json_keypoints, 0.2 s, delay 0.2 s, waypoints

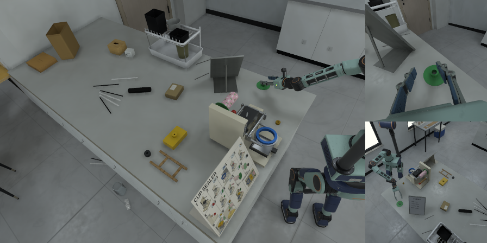R 660 375 97, 70 50 -51, 60 -80 5, 64. Base. Camera -626 700 1243, 60 17 -78, 12 -99 -11
{"arm": {"points": [575.2, 315.3, 158.4, 634.5, 408.5, 95.4, 684.9, 340.9, 99.3]}, "base": [0.0, 0.0, 0.000]}

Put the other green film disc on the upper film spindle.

{"arm": {"points": [590.5, 315.8, 151.8, 658.0, 400.9, 85.6, 698.9, 327.1, 86.2]}, "base": [0.5, -0.4, 0.000]}
